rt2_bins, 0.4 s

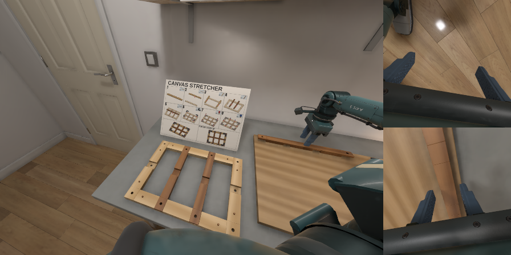R 350 -689 898, -1 0 -100, 79 -62 -1, 45. L 21 369 402, 1 -1 -100, -1 100 -1, 110. Base. Head -20 39. Camera 110 -29 1342, 73 -27 -63, -34 -94 0

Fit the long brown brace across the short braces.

0 128 128 118 128 128 128 150 128 128 128 128 128 128 0 128 128 128 128 128
